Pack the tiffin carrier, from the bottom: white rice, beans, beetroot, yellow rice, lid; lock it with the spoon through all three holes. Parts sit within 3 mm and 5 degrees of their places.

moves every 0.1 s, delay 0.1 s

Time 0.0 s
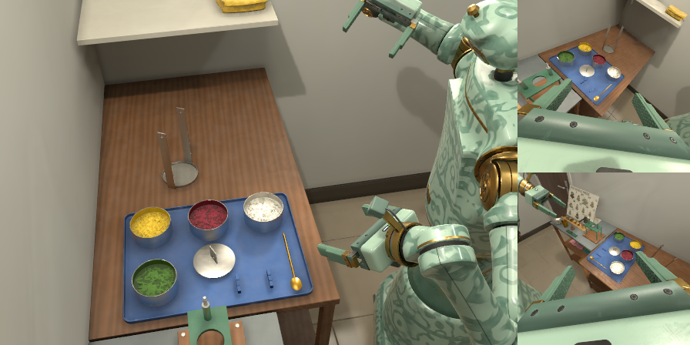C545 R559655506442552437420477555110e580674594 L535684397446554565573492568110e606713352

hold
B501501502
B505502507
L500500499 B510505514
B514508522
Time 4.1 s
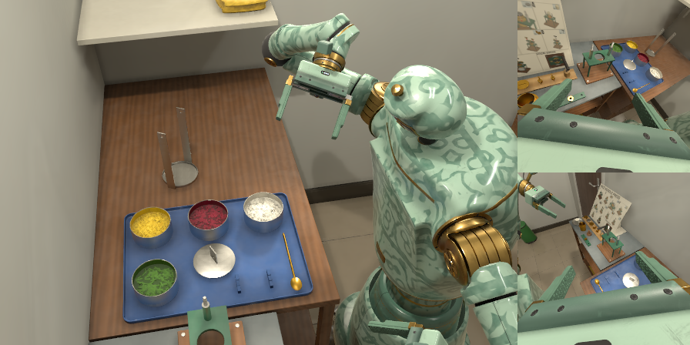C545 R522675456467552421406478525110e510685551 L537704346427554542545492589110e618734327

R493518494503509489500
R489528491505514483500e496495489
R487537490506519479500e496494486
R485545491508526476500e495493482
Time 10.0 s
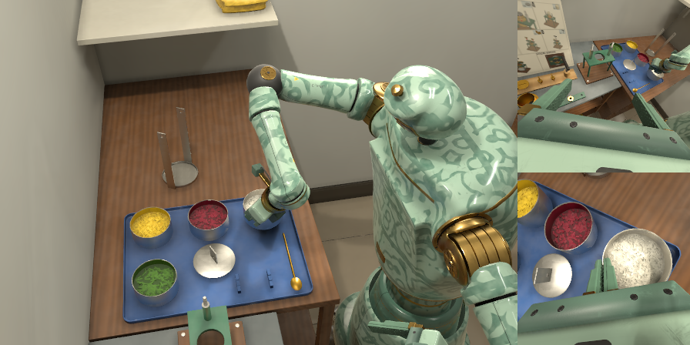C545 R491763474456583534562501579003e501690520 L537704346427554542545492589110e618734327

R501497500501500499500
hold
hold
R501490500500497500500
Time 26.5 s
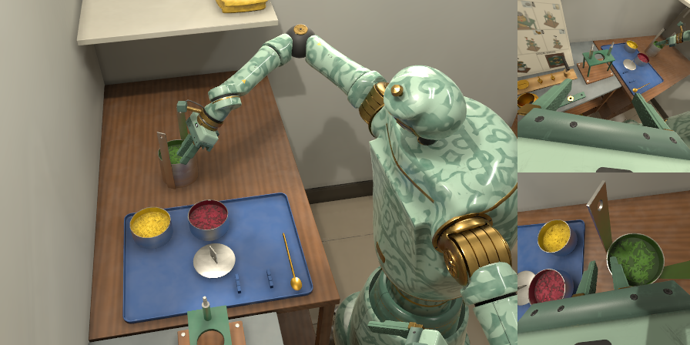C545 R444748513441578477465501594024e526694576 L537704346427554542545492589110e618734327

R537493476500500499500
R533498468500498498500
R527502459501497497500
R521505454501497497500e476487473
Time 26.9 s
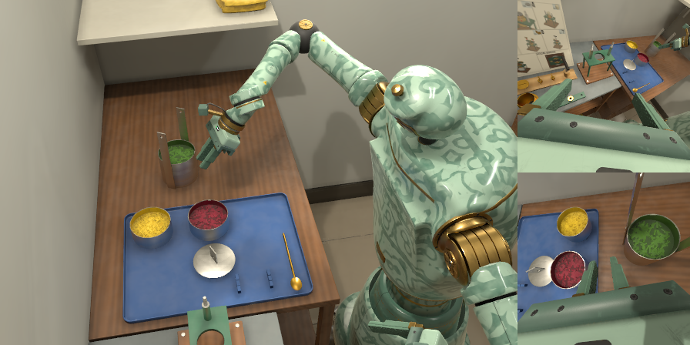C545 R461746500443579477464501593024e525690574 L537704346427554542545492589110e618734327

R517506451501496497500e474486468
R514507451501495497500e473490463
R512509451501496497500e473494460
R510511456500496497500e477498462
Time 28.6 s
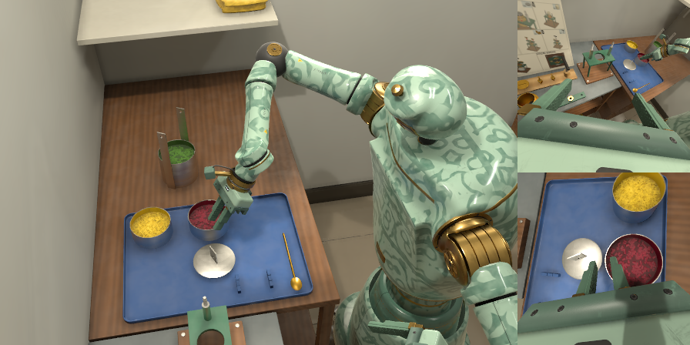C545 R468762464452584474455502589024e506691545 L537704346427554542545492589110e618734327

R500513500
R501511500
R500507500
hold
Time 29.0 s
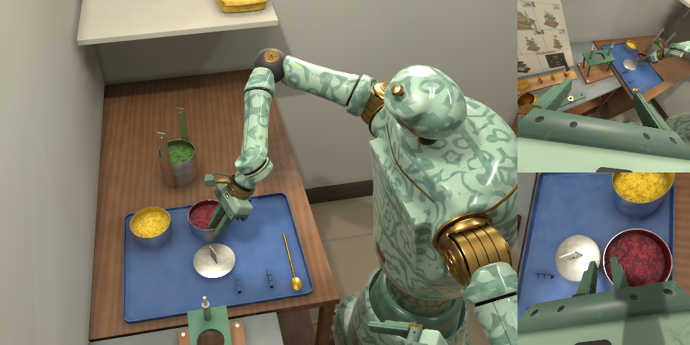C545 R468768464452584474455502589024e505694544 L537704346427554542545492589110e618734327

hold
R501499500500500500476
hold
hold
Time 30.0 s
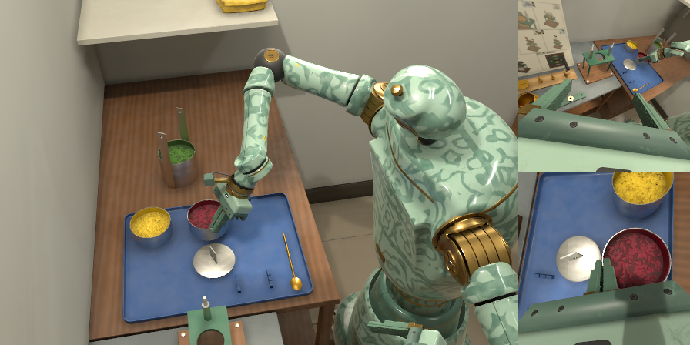C545 R467763464453584474456502590002e505692544 L537704346427554542545492589110e618734327

R501456502500502501500e509473505
R502456507e512475508
R504463514
R507475523500501500500
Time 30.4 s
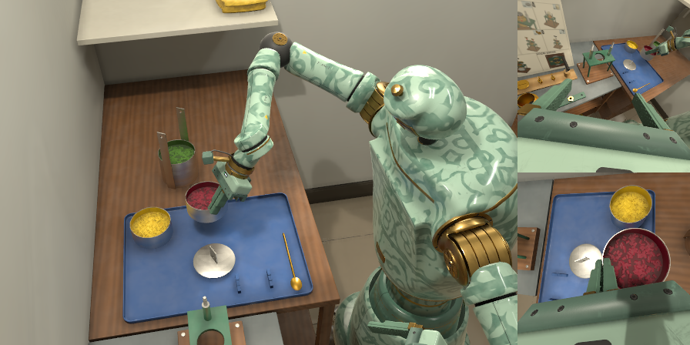C545 R468746467452584475457502590002e510682549 L537703346427554542545492589110e618733327

R509485531
R509488541
R508489549501500500500
R502489551
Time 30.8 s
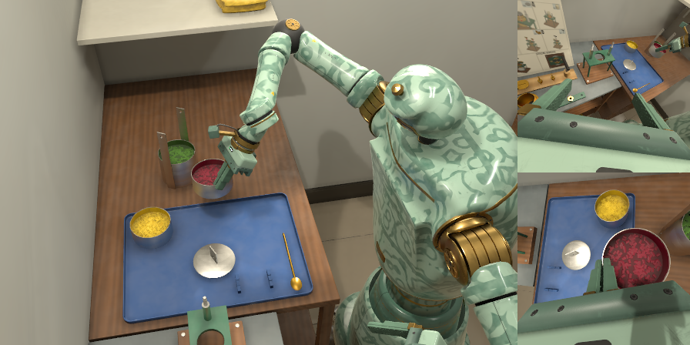C545 R472740484451584475458502591002e521683565 L537704346427554542546492589110e618733327

R495490550
R487494544
R481499536
R475503527501500500500e507504507
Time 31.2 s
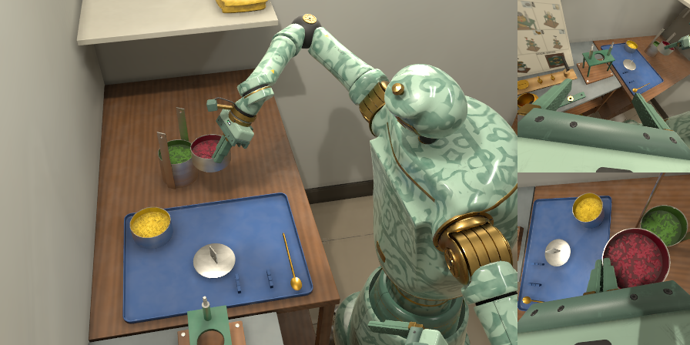C545 R467738503452584475457503590002e531688578 L537704346427554542545492589110e618733327

R472506521
R476505514
R484504508
R492501504
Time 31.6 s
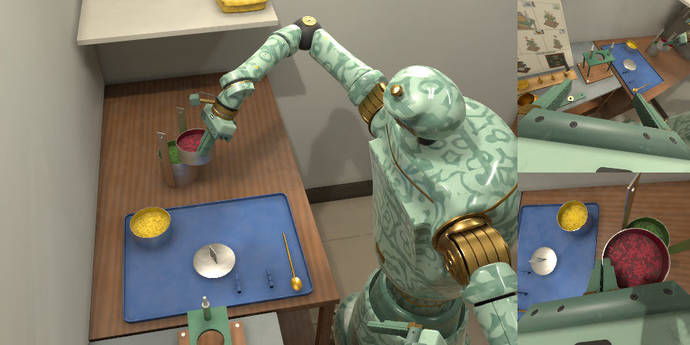C545 R457740509452584475457503590002e530689577 L537704346427554542545492589110e618734327

hold
hold
hold
hold
R492501503502500500500
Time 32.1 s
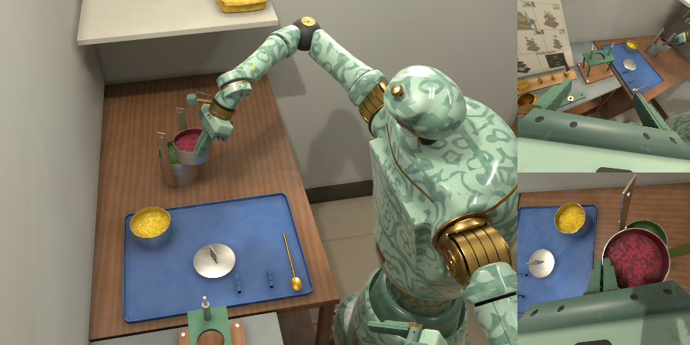C545 R456741509452584475457502590002e530689577 L537704346427554542545492589110e618734327

R484502506503500499500
R480503508503500498500
R479502509
R482501508501501499500
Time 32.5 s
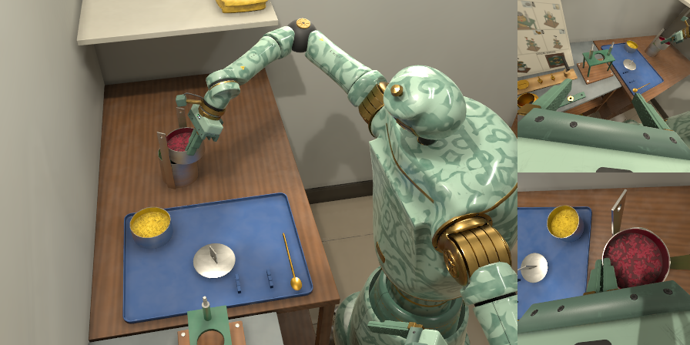C545 R447742512454586477457501590002e525689573 L537704346427554542545492589110e618734327

R485500506
R490501504
R494501503
R498502502501500501500
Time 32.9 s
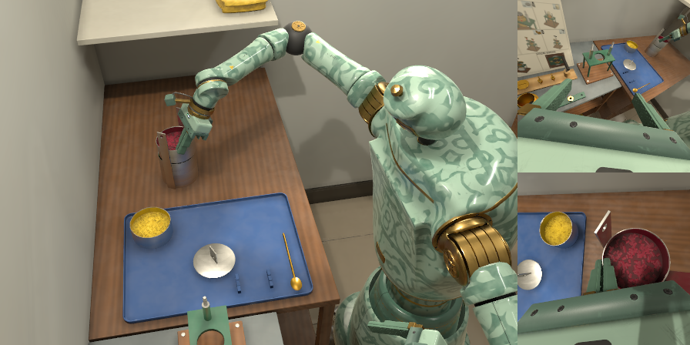C545 R442743514455586478458501591002e523689571 L537704346427554542545492589110e618734327

R500503501501500502500
R501504500502500504500
R501503500502500504500
R502501500501500503500
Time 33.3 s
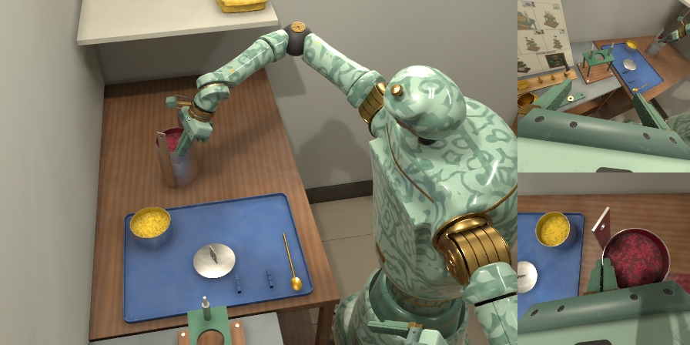C545 R442745515451585480458497591002e523690572 L537704346427554542545492589110e618734327

hold
hold
hold
hold
R500500500500500500522
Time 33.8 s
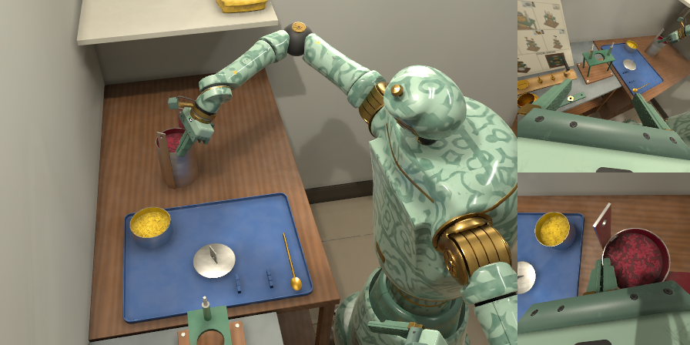C545 R442746514450584480458497591002e524690572 L537704346427554542545492589110e618734327

hold
hold
hold
R501494500
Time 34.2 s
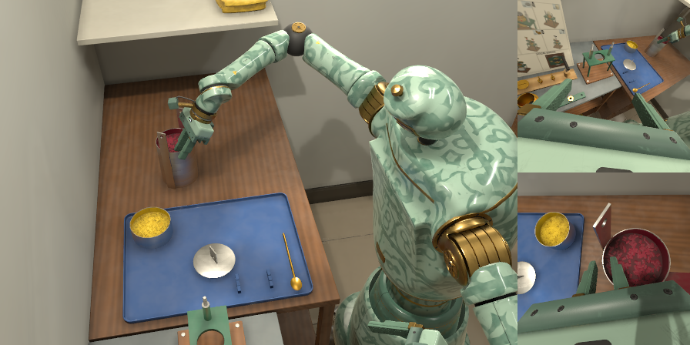C545 R442746514450584480458497591024e524691572 L537704346427554542545492589110e618734327

R501486500
R504482499
R510482497
R520484493e509491505
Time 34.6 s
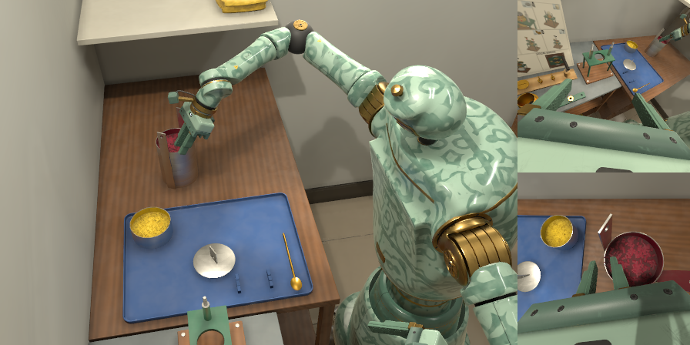C545 R444739514450584480458497591024e525688573 L537704346427554542545492589110e618734327

R531487488e512492508
R533492482e509494506
R524497478499500500500
R510502472499500500500
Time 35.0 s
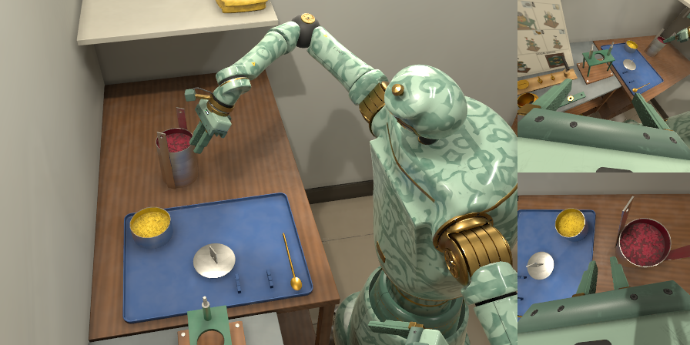C545 R456735507450584479458497591024e528685574 L538704346427554542545492589110e618733327

R497507464498501501500
R486512457498501501500
R478514454498501502500
R475516454498501502500e470500458
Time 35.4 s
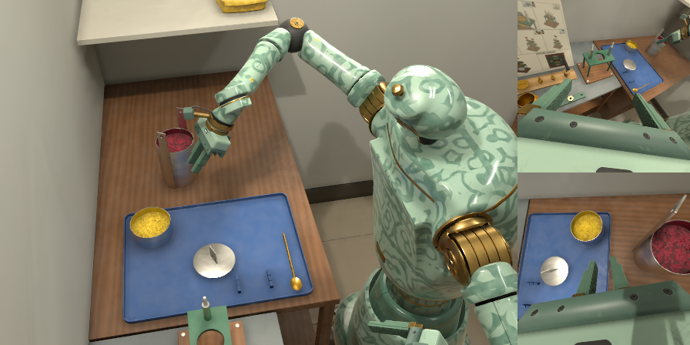C545 R451740489448583479460499592024e517684561 L537704346427554542545492589110e618733327

R474515454497501502500
R473515455497501502500
R473516455497501503500
R475517459498501503500
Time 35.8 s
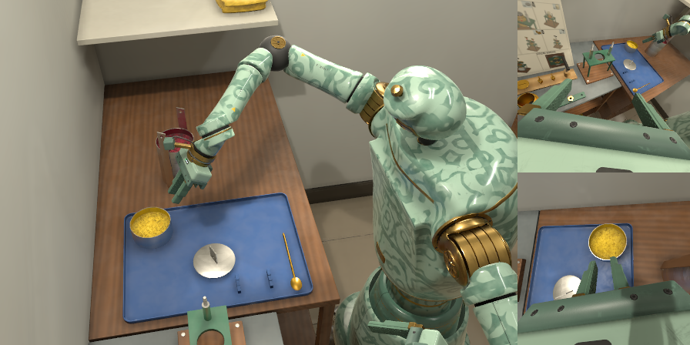C545 R440748469446581477462501592024e506688542 L537704346427554542545492589110e618734327

R478518467498501502500
R482517478
R487515488
R492511495
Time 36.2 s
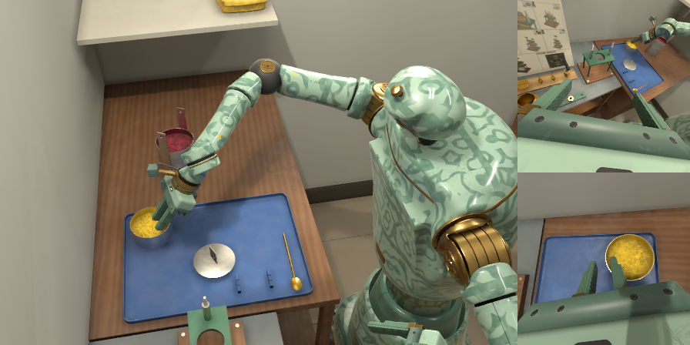C545 R432755458445580476463502593024e501694529 L537704346427554542545492589110e618734327

R496505499
hold
hold
hold
hold
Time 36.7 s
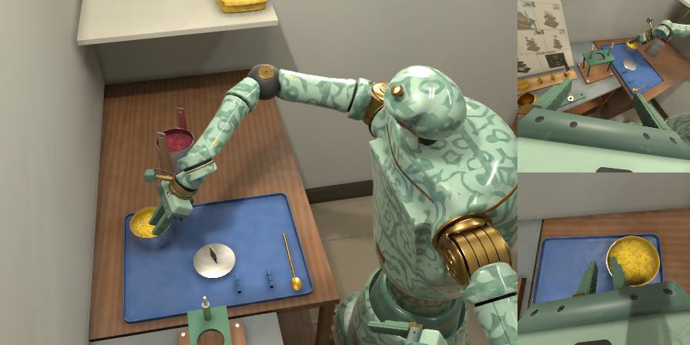C545 R431757458445580476463502593024e501696528 L537704346427554542545492589110e618734327

R498508500500501500500
R496515500
R496517500
R497516500
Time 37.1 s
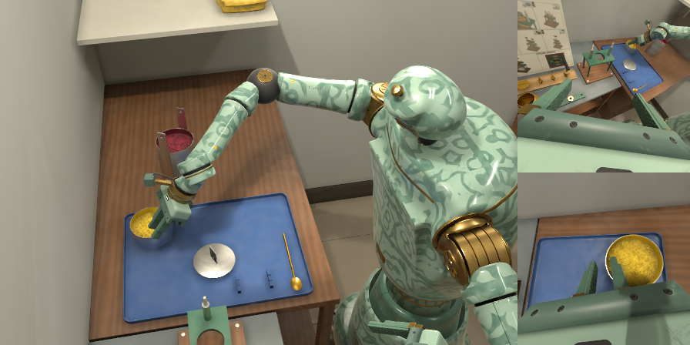C545 R429762458445580476464502593024e500699527 L537704346427554542545492589110e618734327

R499514500
R500512501
hold
R501501500
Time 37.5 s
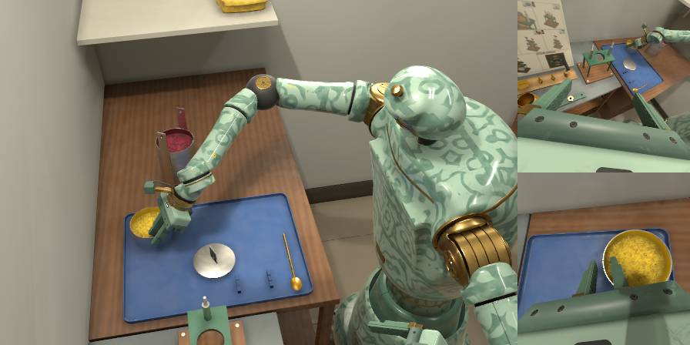C545 R428767458445580476464502593024e500702526 L537704346427554542545492589110e618734327

hold
R501500500500500500476
hold
hold
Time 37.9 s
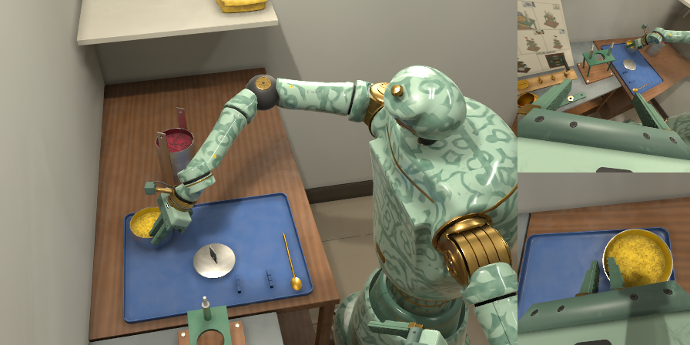C545 R429767458444580476464502593003e500702526 L537704346427554542545492589110e618734327

hold
hold
hold
R500490500e501491499
R500479500500501500500
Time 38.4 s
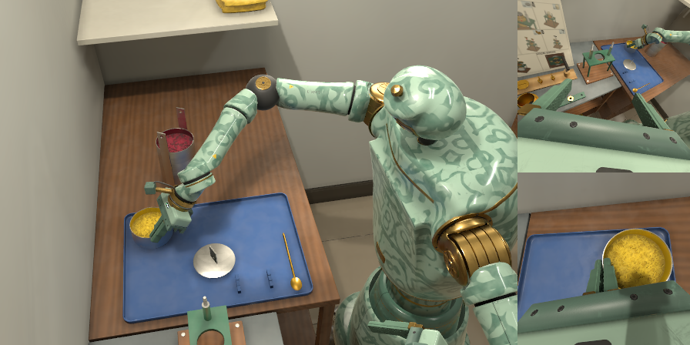C545 R429766458445580476464503593003e500701526 L537704346427554542545492589110e618734327

R500465500
R502458502500501501500
R506456507500502501500
R513459513
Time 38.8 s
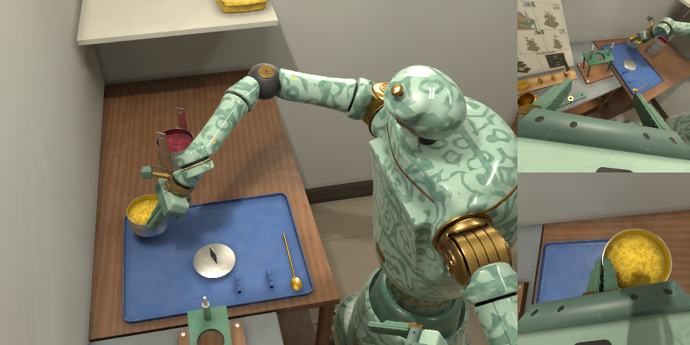C545 R430750459444579477466503594003e501692529 L537704346427554542545492589110e618734327

R522464520
R529468527
R532472531
R534475533
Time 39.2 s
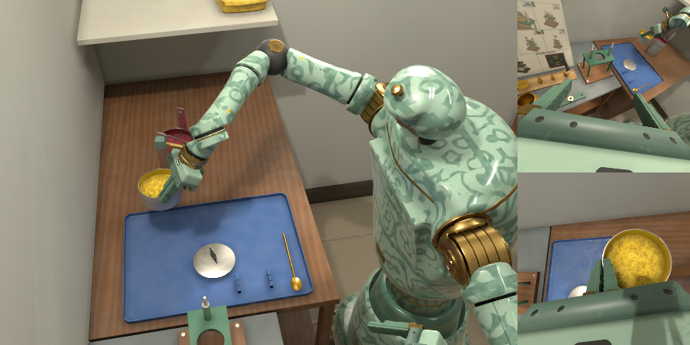C545 R441736469443579477466503594003e508682544 L537704346427554542546492589110e618734327

R535478534e524484537
R535480535500501499500
R535481537
R533484539
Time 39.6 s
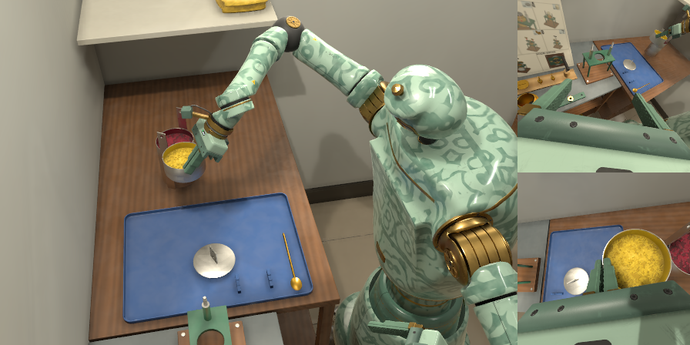C545 R456727485443579477466503594003e520678561 L537704346427554542546492589110e618733327

R527489538
R520495537
R510502533
R498506527
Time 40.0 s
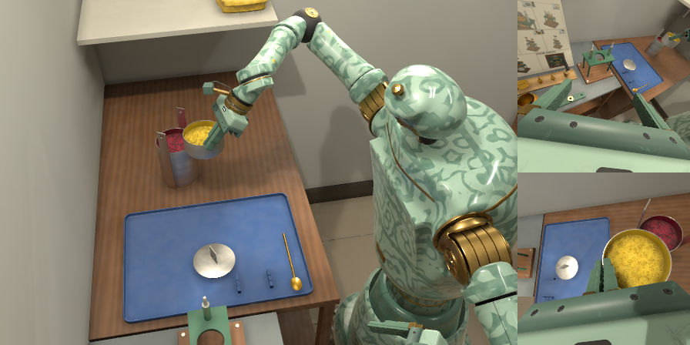C545 R465724500443579477466503594003e531682576 L537704346427554542546492589110e618733327

R485509523
R477510520501500500500
R479508514
R485505508
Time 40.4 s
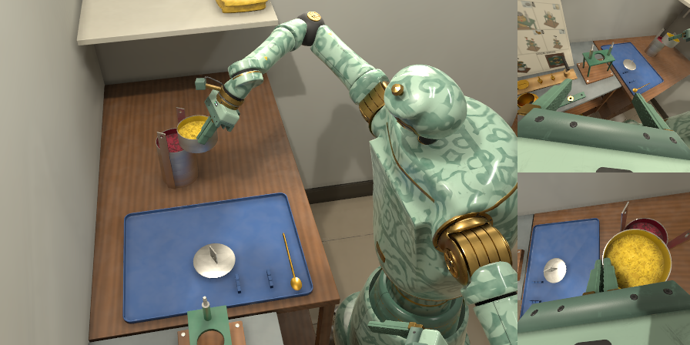C545 R457729509444580477466503594003e532687578 L537704346427554542545492589110e618733327

R492502503
hold
hold
hold
hold
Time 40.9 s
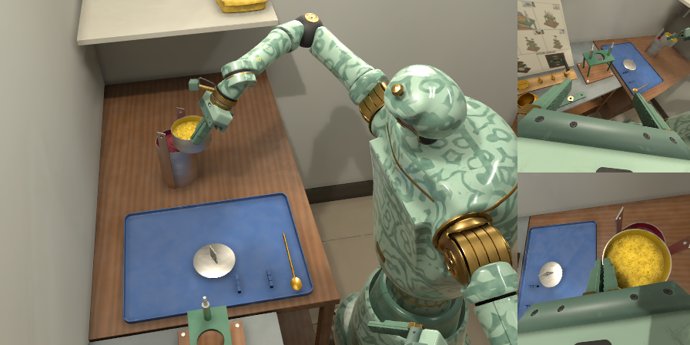C545 R454730509444579477466503594003e531687577 L537704346427554542545492589110e618733327

R492500504501500499500
R484501507502500498500e493494492
R480502508502499498500
R479502508
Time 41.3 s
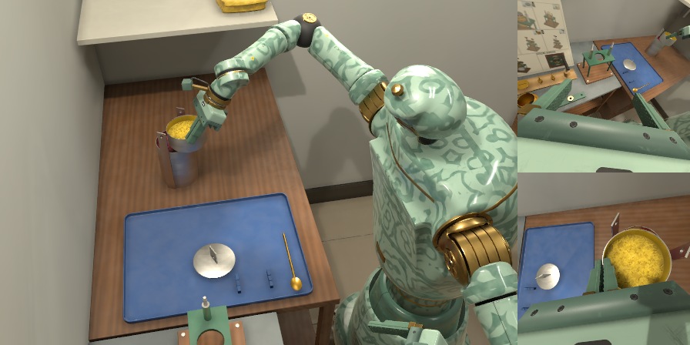C545 R448731511446581478465502594003e528686575 L537704346427554542545492589110e618734327

R483502508500500499500
R486501506
R490500504
R494501503
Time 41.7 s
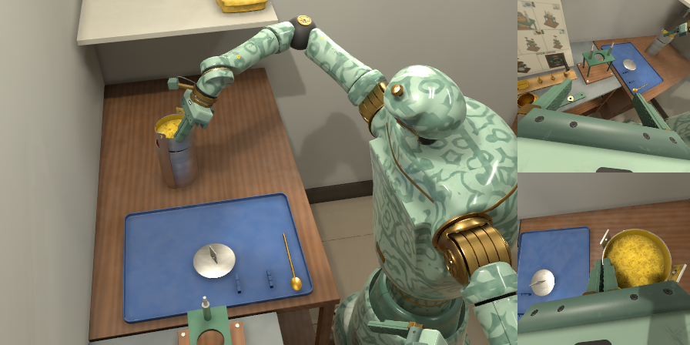C545 R441732514447582478465503594003e526686572 L537704346427554542545492589110e618734327

R498502502501500501500
R500503500501500502500
R501503500502500504500
R502503500502500504500
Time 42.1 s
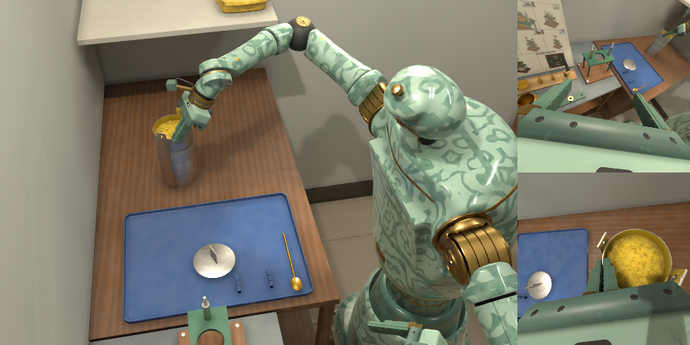C545 R441734514445581479465501594003e526687573 L537704346427554542545492589110e618734327

R502502500501500503500
hold
hold
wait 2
R500500500500500500521
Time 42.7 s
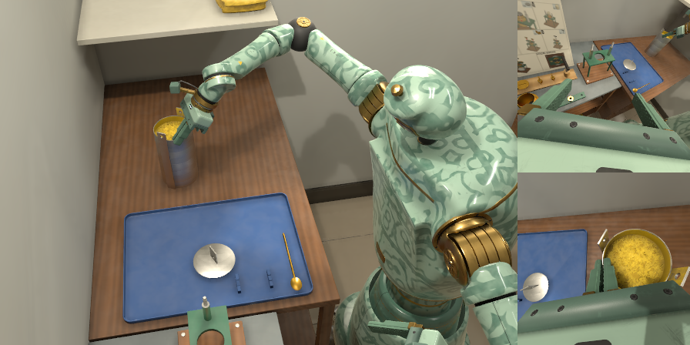C545 R441734514443579479465499594003e526688573 L537704346427554542545492589110e618734327

hold
hold
hold
R501494501
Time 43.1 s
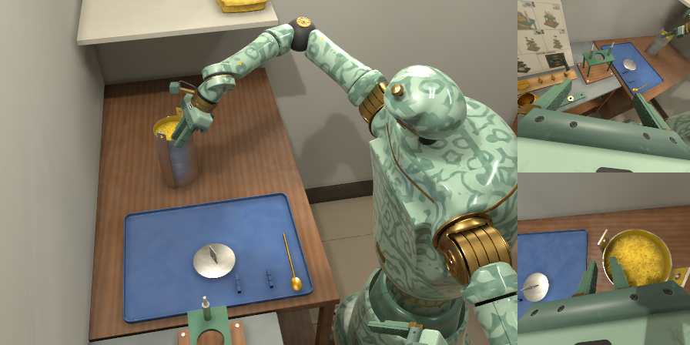C545 R441735514443579479465499594024e526688573 L537704346427554542545492589110e618734327

R501486500
R504481499
R510482497
R520485493
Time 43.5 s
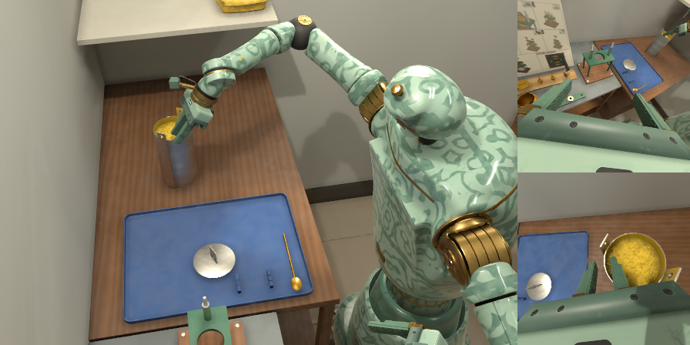C545 R442729514443579479465499594024e527685574 L537704346427554542545492589110e618734327

R533487487500501500500e512492507
R538491481500503500500e509490503
R534497477499506499500
R525504474499510498500
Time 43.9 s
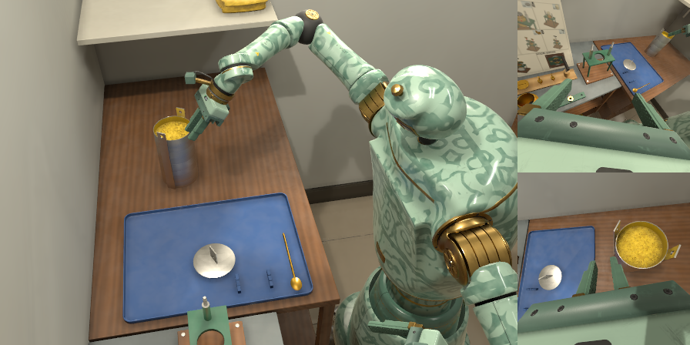C545 R456724507442579481469499595024e531682575 L538704346427554542545492589110e618734327

R515508471499514498500
R509512469499517499500
R506514469499518499500
R505515468499518498500
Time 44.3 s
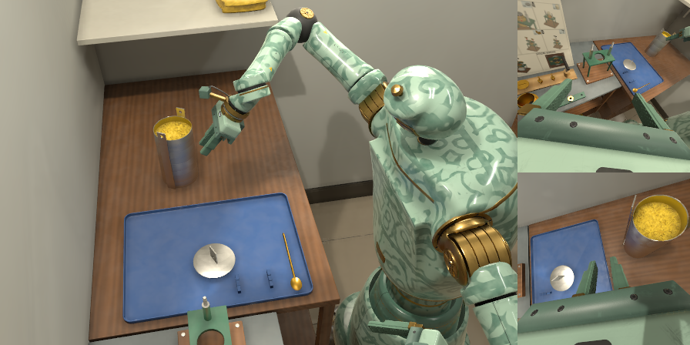C545 R462729495441581494491501600024e521676562 L537704346427554542545492589110e618734327

R504515468499518498500e476487452
R504515468499519499500
R505514469499519499500
R505515469498519498500
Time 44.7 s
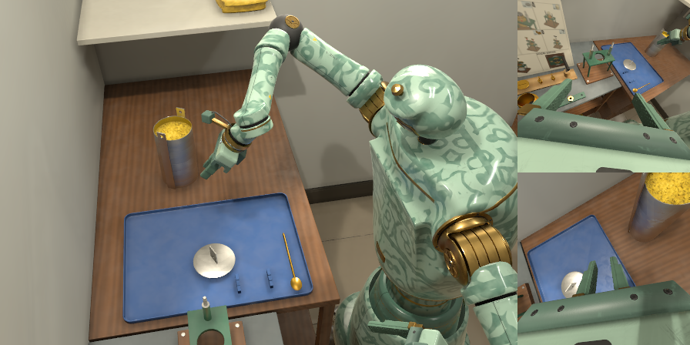C545 R464736481444582510520501598024e511672540 L537704346427554542545492589110e618733327

R505515469498518499500
R506515469499518499500
R506514469499518498500
R505514468499518499500
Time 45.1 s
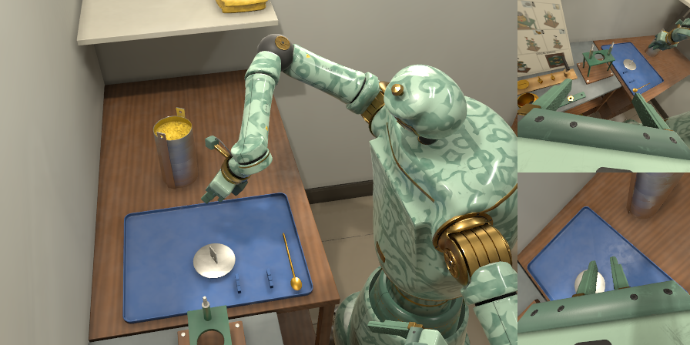C545 R466742467452584524547502588024e506675518 L537704346427554542545492589110e618733327

R505515468499518499500
R506515469498518499500
R507516470498518499500
R505517474499516499500
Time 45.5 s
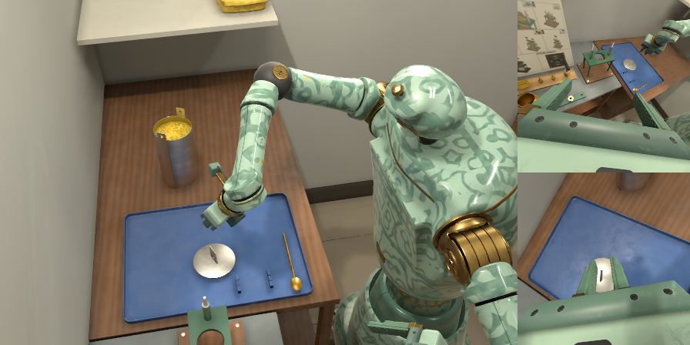C545 R469749453463586535570501571024e506682498 L537704346427554542545492589110e618733327

R502518481499513499500
R500518489499509499500
R497516498499504500500
R497512502
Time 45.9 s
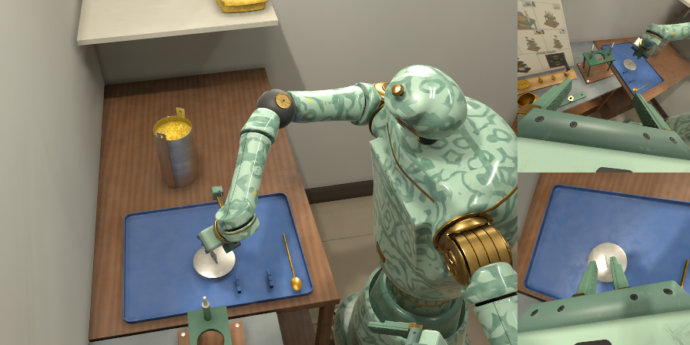C545 R469758446471587541582500558024e507690489 L537704346427554542545492589110e618733327

R499506502500500500500
hold
hold
hold
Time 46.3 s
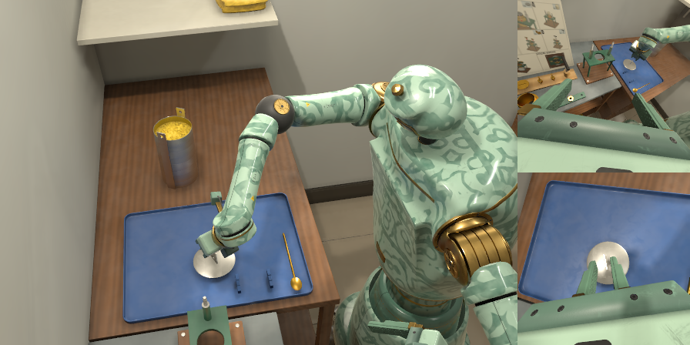C545 R469760446472587541582500557024e506691489 L537704346427554542545492589110e618733327

R500499501
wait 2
R499507503
R498515505500501500500
R498519506
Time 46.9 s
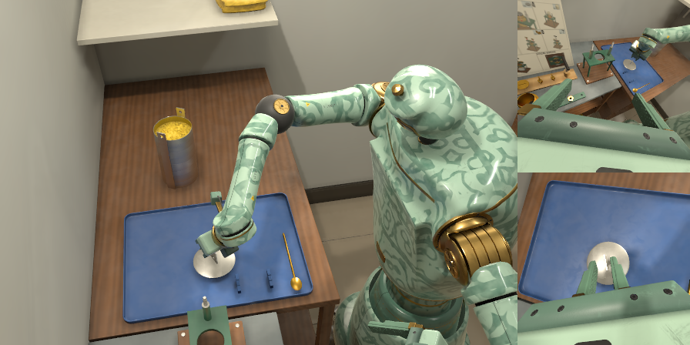C545 R468762447471587541582500557024e506693490 L537704346427554542545492589110e618733327

R499517504
R500514502
R500511501
R500507500
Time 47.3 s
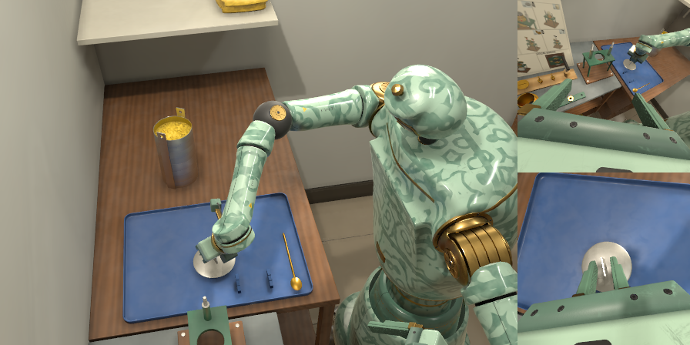C545 R468769449472587541583500556024e505697490 L537704346427554542545492589110e618733327

hold
hold
R500499501500500500476
R500499501
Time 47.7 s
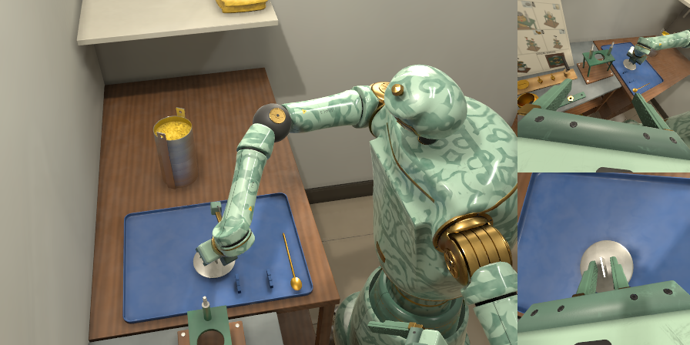C545 R468771448472587541583500556024e505698490 L537704346427554542545492589110e618733327

hold
hold
hold
hold
R501490500500498500500
